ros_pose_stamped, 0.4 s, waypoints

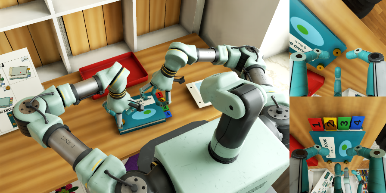R 457 -47 79, 5 40 -91, -80 56 20, 46, tips 0 -31 133, 27 16 132, -27 16 132. L 431 103 77, 0 0 -100, -92 39 0, 46, tips 0 31 133, 27 -15 133, -27 -15 133. Base. Camera -170 299 977, 56 -28 -78, -45 -89 0
right_pose: {position: {x: 0.4573, y: -0.0465, z: 0.0794}, orientation: {x: -0.434, y: 0.877, z: 0.173, w: 0.115}}
right_gripper: {position: 0.0462}
right_thumb: {thumb_x: 0.0000, thumb_y: -0.0311, thumb_z: 0.1326}
right_index: {index_x: 0.0269, index_y: 0.0156, index_z: 0.1321}
right_middle: {middle_x: -0.0269, middle_y: 0.0156, middle_z: 0.1321}
left_pose: {position: {x: 0.4312, y: 0.1025, z: 0.0770}, orientation: {x: -0.553, y: 0.833, z: -0.001, w: 0.000}}
left_gripper: {position: 0.0458}
left_thumb: {thumb_x: 0.0000, thumb_y: 0.0309, thumb_z: 0.1327}
left_index: {index_x: 0.0269, index_y: -0.0152, index_z: 0.1326}
left_middle: {middle_x: -0.0269, middle_y: -0.0152, middle_z: 0.1326}
base: {forward: 0.0000, left: 0.0000, turn_left: 0.000}

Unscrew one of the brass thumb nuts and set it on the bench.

right_pose: {position: {x: 0.4575, y: -0.0483, z: 0.0574}, orientation: {x: -0.434, y: 0.876, z: 0.174, w: 0.116}}
right_gripper: {position: 0.0467}
right_thumb: {thumb_x: 0.0000, thumb_y: -0.0312, thumb_z: 0.1329}
right_index: {index_x: 0.0271, index_y: 0.0157, index_z: 0.1322}
right_middle: {middle_x: -0.0272, middle_y: 0.0157, middle_z: 0.1322}
left_pose: {position: {x: 0.4315, y: 0.1004, z: 0.0595}, orientation: {x: -0.522, y: 0.853, z: 0.000, w: 0.000}}
left_gripper: {position: 0.0387}
left_thumb: {thumb_x: 0.0000, thumb_y: 0.0280, thumb_z: 0.1327}
left_index: {index_x: 0.0229, index_y: -0.0132, index_z: 0.1326}
left_middle: {middle_x: -0.0229, middle_y: -0.0132, middle_z: 0.1326}
base: {forward: -0.0001, left: 0.0001, turn_left: 0.000}
